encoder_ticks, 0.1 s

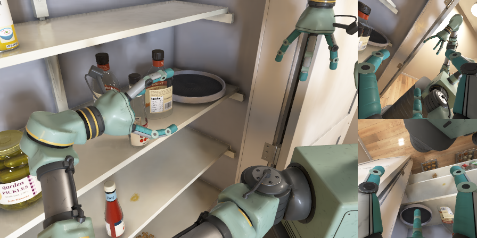R joints 149 5 -93 72 -86 138 113, 312 32 261, 0 0 -100, 0 100 0, 142, tips 0 -82 147, 71 41 147, -71 41 147. L joints 88 129 -57 108 -24 89 -108, 191 429 236, 58 -81 -1, -31 -24 92, 128, tips 0 72 147, 62 -36 147, -63 -36 147. Torso joints 471. Camera -354 451 509, 85 -10 -51, -11 -99 2
3741,2101,995,2867,1074,3618,3335,142,0,-82,147,71,41,147,-71,41,147,3050,3512,1397,3274,1773,3057,817,128,0,72,147,62,-36,147,-63,-36,147,471

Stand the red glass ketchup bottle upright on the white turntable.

3741,2100,994,2866,1073,3619,3335,142,0,-82,147,71,41,147,-71,41,147,3122,3568,1239,3319,1770,2849,774,128,0,72,147,62,-36,147,-62,-36,147,471
